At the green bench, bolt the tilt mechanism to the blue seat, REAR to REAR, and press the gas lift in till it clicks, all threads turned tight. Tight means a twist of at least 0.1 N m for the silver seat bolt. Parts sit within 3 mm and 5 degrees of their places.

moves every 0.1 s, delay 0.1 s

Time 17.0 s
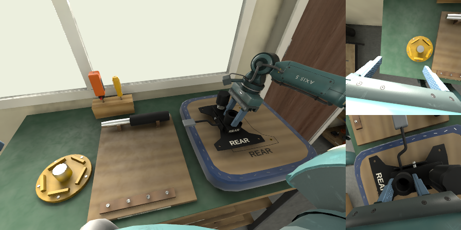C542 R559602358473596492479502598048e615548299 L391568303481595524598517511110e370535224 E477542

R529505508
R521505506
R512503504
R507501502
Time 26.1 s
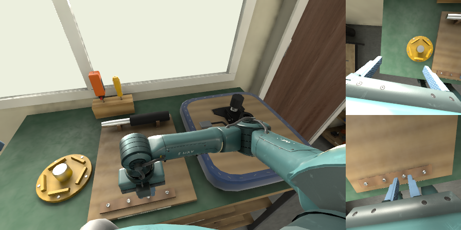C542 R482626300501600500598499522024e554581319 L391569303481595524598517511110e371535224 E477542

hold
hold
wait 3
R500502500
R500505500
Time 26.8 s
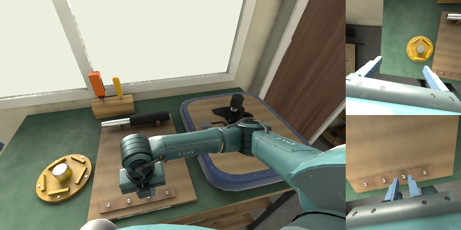C542 R482626300501600500597499522024e554581319 L391568303481595524598517511110e371535224 E477542

R501509500
R501511500
R500509500
R500506500
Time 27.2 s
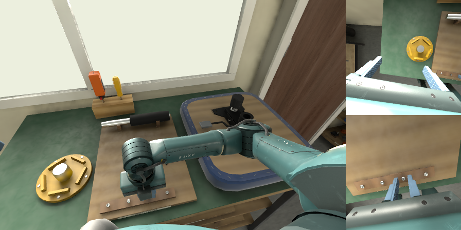C542 R483630300501600500598499522024e555582318 L391568303481595524598517511110e371535224 E477542

R500503500
hold
hold
R500500500500500500476
hold
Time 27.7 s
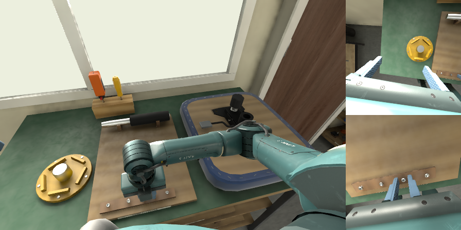C542 R483631300501600500597499522024e555582318 L391568303481595524598517511110e371535224 E477542

hold
hold
hold
hold
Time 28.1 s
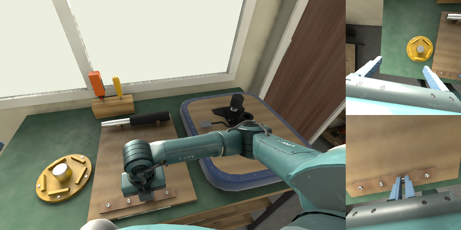C542 R483631300501600500597499522010e555582318 L391568303481595524598517511110e371535224 E477542

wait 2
R500497500
R500494501
R503489505500499500500
R508484510500497500500
R514481519500495500500
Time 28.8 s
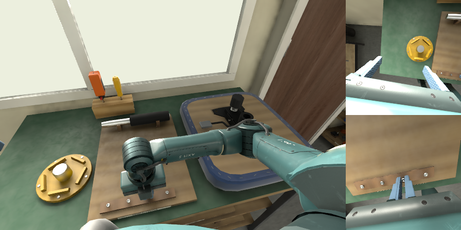C542 R484627301501600500597499523010e557580319 L391569303481595524598517511110e371535224 E477542

R520480527500493500500
R526480534500491500500
R530480539500489500500
R532481541500489500500
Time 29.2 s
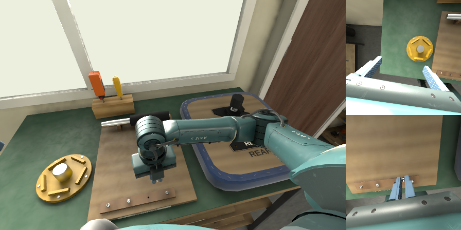C542 R491620311500600500595500532010e565574322 L391569303481595524598517511110e371535224 E477542

R532482541500489500500
R532481541500488499500
R531481541500488499500
R531481541500489500500
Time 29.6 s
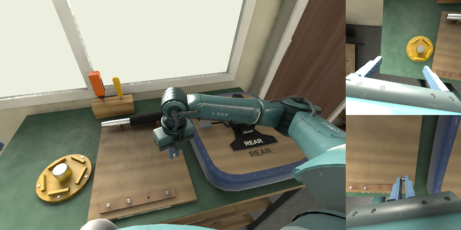C542 R506611331500600500587500550010e581563322 L391568303481595524598517511110e371535224 E477542

R531482540500489500500
R531483540501489500500
R530486540501489499500
R532491541500489499500
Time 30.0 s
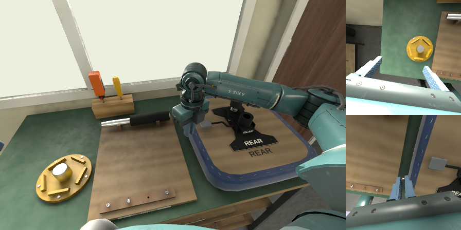C542 R519604348500600500578500563010e589557320 L391568303481595524598517511110e371535224 E477542

R532495541500489500500
R532498541500489500500
R532499541501489499500
R532500542501488499500
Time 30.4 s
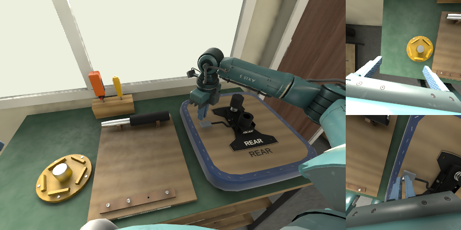C542 R531602363500600500569500573010e592554319 L391568303481595524598517511110e371535224 E477542

R532502542501488500500
R530504540500489500500
R528506537500490499500
R522511529501492499500
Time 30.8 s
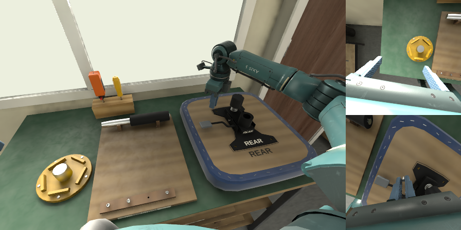C542 R545603382500600500555500584010e589552322 L391568303481595524598517511110e371535224 E477542

R515515521501495500500
R507517511501497500500
R502517504
R501514501
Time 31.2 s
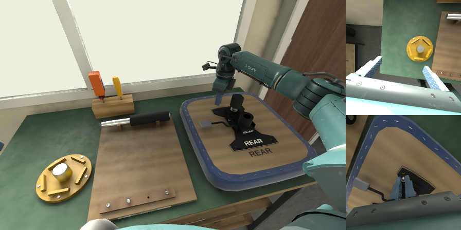C542 R551608389500600500549500587010e586553323 L391568303481595524598517511110e371535224 E477542

R500510500
hold
hold
R500500500
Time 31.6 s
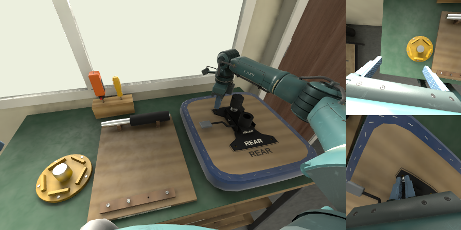C542 R551613390500600501549499587010e586555322 L391568303481595524598517511110e371535224 E477542

hold
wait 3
R500502499
R499504499
R499507499
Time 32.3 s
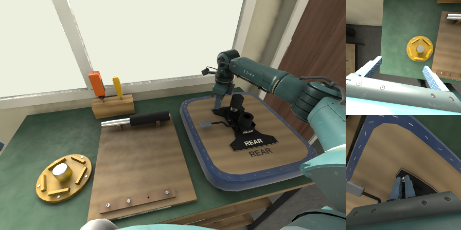C542 R551613389500600501549499587010e586555322 L391568303481595524598517511110e371535224 E477542

R499508499
R500508499
R500506500
R500505500
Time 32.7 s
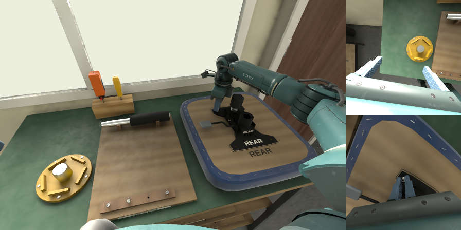C542 R551616389500600501549499587010e586556322 L391568303481595524598517511110e371535224 E477542

R500503500
R500503500
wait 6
R500500500
hold
hold
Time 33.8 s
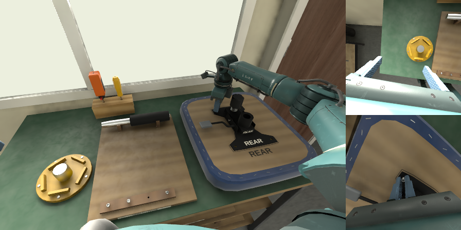C542 R551617389500600501549499587010e586557322 L391568303481595524598517511110e371535224 E477542

hold
R500501501500500500514
hold
R500500500
hold
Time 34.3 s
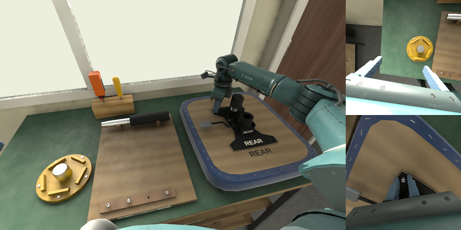C542 R551617389500600501549499587024e585557322 L391568303481595524598517511110e371535224 E477542

hold
hold
hold
R500498500
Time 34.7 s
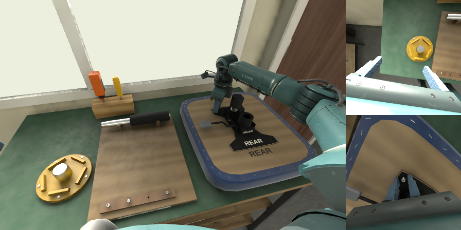C542 R551617389500600501549499587024e586557322 L391568303481595524598517511110e371535224 E477542

R500495500
R500487500
R499481498
R495478491500502500500
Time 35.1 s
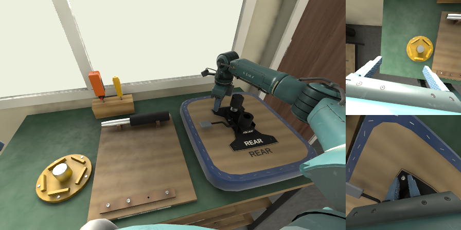C542 R551612389500600501549499587024e586555322 L391568303481595524598517511110e371535224 E477542

R490479484499505500500
R484484474499508500500
R478490465500509500500
R474495458500511500500
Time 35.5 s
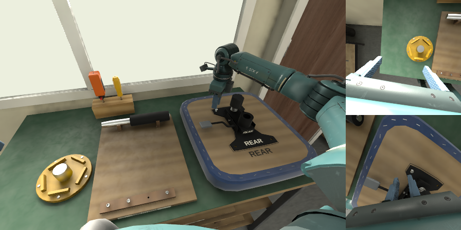C542 R545605379501600501557499582024e591554320 L391569303481595524598517511110e371535224 E477542

R472498456500512501500
R471500455499513501500
R472501455499513500500
R472503456499512500500
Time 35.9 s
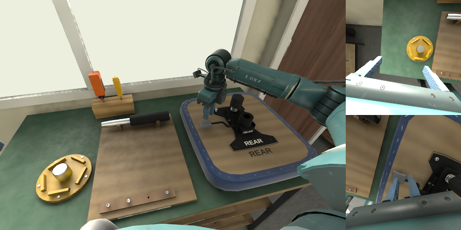C542 R533604360500600501571499571024e594555317 L391568303481595524598517511110e371535224 E477542

R472506456500512500500
R473509457500512501500
R473512457499512501500
R474514458499512500500
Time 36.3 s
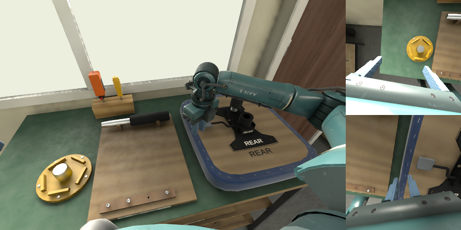C542 R521607342500600501582499558024e592559318 L391568303481595524598517511110e371535224 E477542

R473515458499512500500
R473516457500513500500
R473516458500513500500
R473516457500513501500
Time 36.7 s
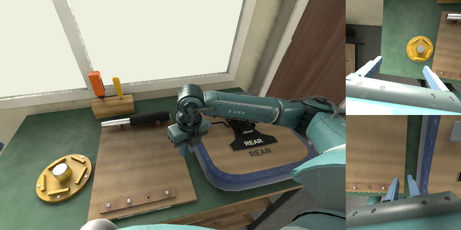C542 R510614324501600501591499542024e585566319 L391568303481595524598517511110e371535224 E477542

R473517457499512501500
R476517462500511500500
R479517467500510500500
R484516476500507500500
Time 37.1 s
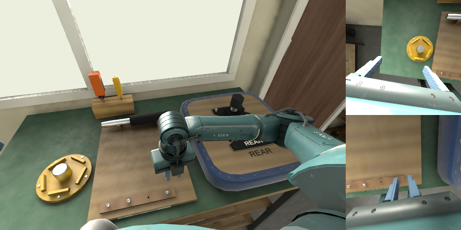C542 R500621308501600500596499527024e574576319 L391568303481595524598517511110e371535224 E477542

R490515484500505500500
R495511492
R499507498
R500504500
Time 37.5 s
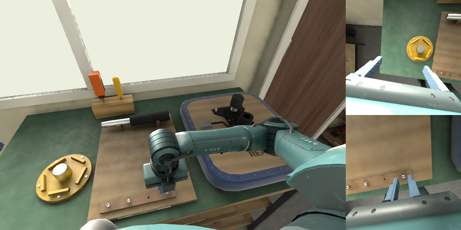C542 R497626304501600501597499522024e570579318 L391568303481595524598517511110e371535224 E477542

hold
hold
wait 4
R501502500
R501505500
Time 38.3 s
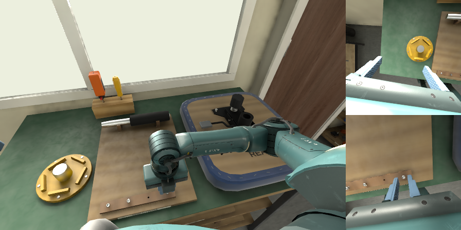C542 R497626304501600501597499522024e571579318 L391568303481595524598517511110e371535224 E477542

R501508500
R500509500e502500500
R500508500
R500506500
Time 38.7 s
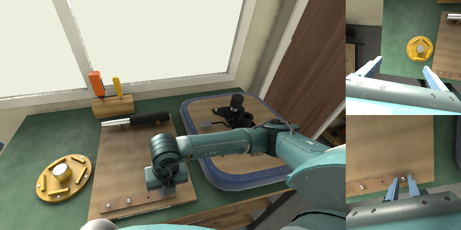C542 R498629304501600500597499522024e571580317 L391568303481595524598517511110e371535224 E477542

hold
hold
hold
R499500500500500501476
hold
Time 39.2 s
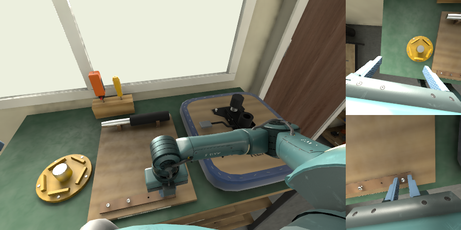C542 R498631304501600500597499522024e571580317 L391568303481595524598517511110e371535224 E477542

R500500500
hold
hold
hold
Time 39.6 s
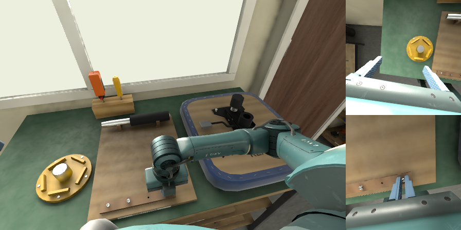C542 R498631304500600500597500522009e572580317 L391568303481595524598517511110e371535224 E477542

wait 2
R500497500
R500493501
R504487504500501500500
R508482509499502499500
R516477518500504500500
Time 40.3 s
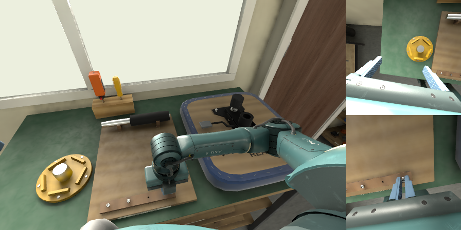C542 R499627305500600500598500522009e573578318 L391568303481595524598517511110e371535224 E477542

R523475525500506500500
R529474532500508500500
R532474536500509499500
R534475538500510499500
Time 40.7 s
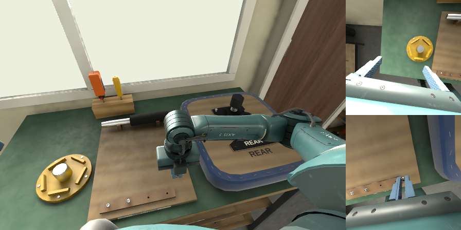C542 R509616316500600500599500512009e585569318 L391568303481595524598517511110e371535224 E477542

R534477538500510500500
R534478539500509500500
R535479539500509500500
R536479540500509500500
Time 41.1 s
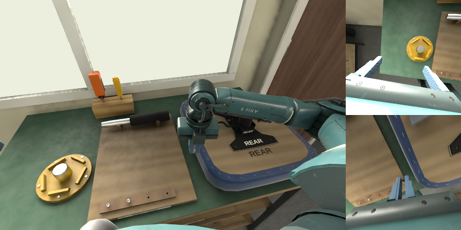C542 R521608330500600500600500500009e594562315 L391568303481595524598517511110e371535224 E477542

R535480539500509500500
R535480540500510499500
R535480539501510499500
R535480540501509500500
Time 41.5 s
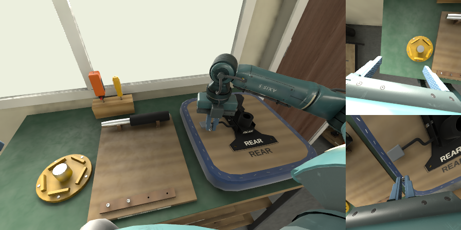C542 R538598349500600499599500485009e602554312 L391568303481595524598517511110e371535224 E477542

R536480540500509500500
R535481539500509500500
R536483540501509499500
R536487540501509499500
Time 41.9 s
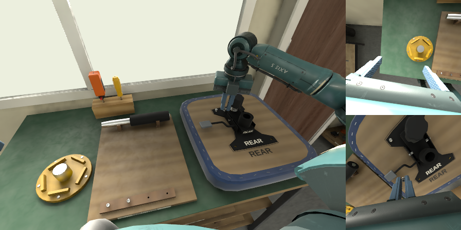C542 R553590365500600499596500472009e603551312 L391568303481595524598517511110e371535224 E477542

R536491541500510500500
R536495542500510500500
R536500541501509499500
R532507537501508499500
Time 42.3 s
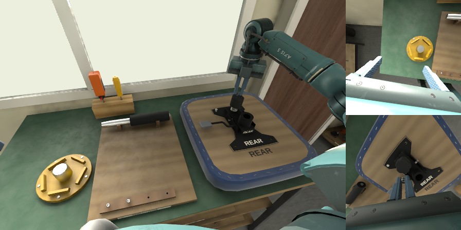C542 R568586382499600499591500459009e597549317 L391568303481595524598517511110e371535224 E477542

R528515532501509499500
R521528524501509499500
R513537516501508499500
R507540510501506499500
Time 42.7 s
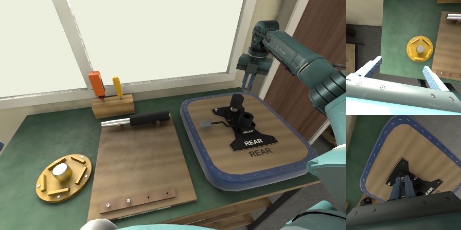C542 R579595394500600499585500448009e590550321 L391568303481595524598517511110e371535224 E477542

R504538506501504499500
R501531503500502500500
R500524501500501500500
R499516500
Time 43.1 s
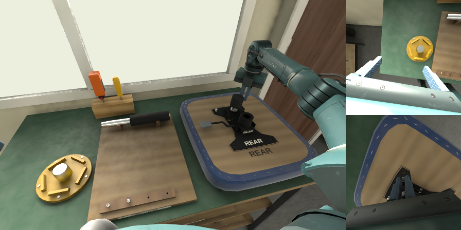C542 R580609396500600499582499443009e587554322 L391568303481595524598517511110e371535224 E477542

R500509500
R500504500
hold
hold
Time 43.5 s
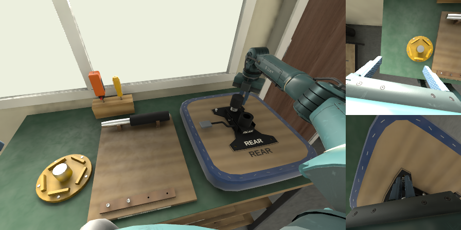C542 R580613396501600500582499443009e587555322 L391568303481595524598517511110e371535224 E477542

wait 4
R501501500
R501503500
R501505500
R501506500
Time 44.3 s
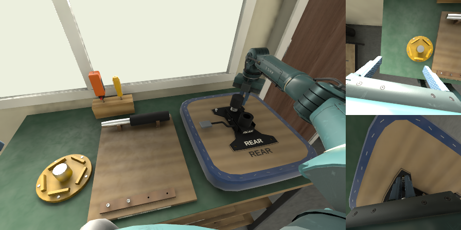C542 R580613396501600500582499443009e587555322 L391568303481595524598517511110e371535224 E477542

R501506500
R500506500
R500505500
R500504500
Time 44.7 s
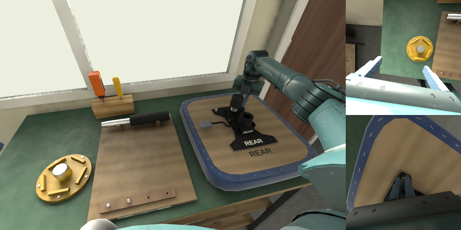C542 R581616396500600500582499443009e587556322 L391568303481595524598517511110e371535224 E477542

hold
hold
hold
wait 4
R500501500500500500515
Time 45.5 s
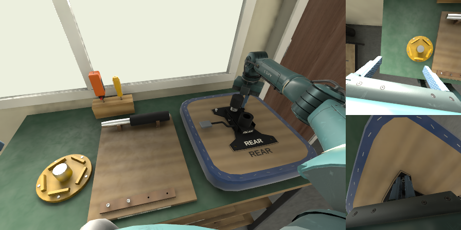C542 R581617396501600500582499443009e587556322 L391568303481595524598517511110e371535224 E477542

hold
hold
hold
hold
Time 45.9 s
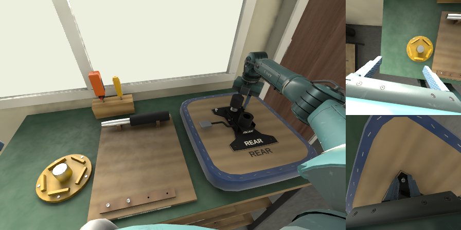C542 R581617396501600500582499443024e587557322 L391568303481595524598517511110e371535224 E477542

hold
hold
hold
R500496500
R500491500
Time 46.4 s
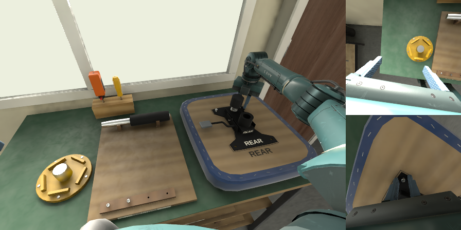C542 R581617396501600500582499443024e587557322 L391568303481595524598517511110e371535224 E477542

R500484500
R500477500
R498468499500499500500
R496461497
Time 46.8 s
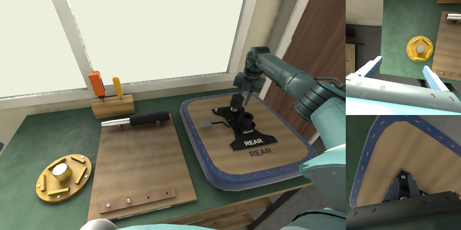C542 R581609396501600500582499443024e589553321 L391568303481595524598517511110e371535224 E477542

R493459493500498500500
R488461489500497500500
R480470482500496501500
R472479476499496500500
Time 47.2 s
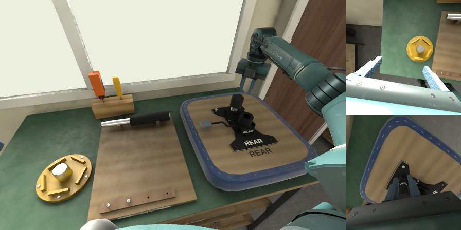C542 R578594394501600500584500445024e592549320 L391568303481595524598517511110e371535224 E477542

R465490469499496500500
R460498465500496500500
R459505464500496501500
R458508463499496501500
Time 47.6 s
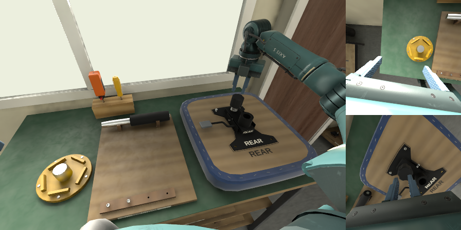C542 R562588380501600501587500451024e599551316 L391568303481595524598517511110e371535224 E477542

R458511464499496500500
R458514464499496500500
R459516464499496501500
R459516464499496501500
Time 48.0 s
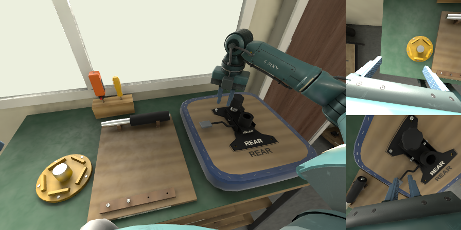C542 R545593365501600500590499456024e598554315 L391568303481595524598517511110e371535224 E477542

R459515465499496501500e490508505
R459515465500496500500
R459515465500496500500
R459516465500496500500
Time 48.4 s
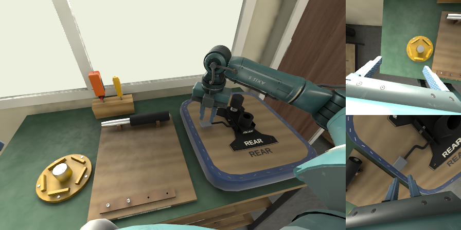C542 R530599352501600500592499461024e595557317 L391568303481595524598517511110e371535224 E477542

R460516465499496501500
R460515464499496501500
R460515465500496500500
R461515466500496500500
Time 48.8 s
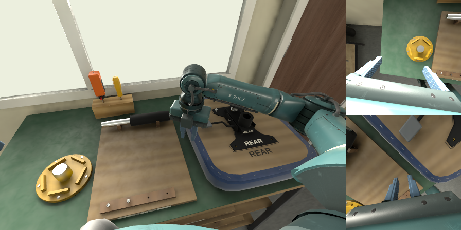C542 R513605337500600500594500466024e585564320 L391568303481595524598517511110e371535224 E477542

R460515465500496500500e466506510
R460515465500496500500e464504509
R460514465500496500500e460509505
R460515465499496501500e458515500
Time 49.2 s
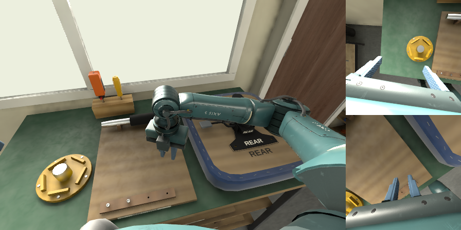C542 R494612320501600500596499473024e566569324 L391568303481595524598517511110e371535224 E477542

R460515465500496501500
R460515466500496500500
R464515468500496500500
R468516472
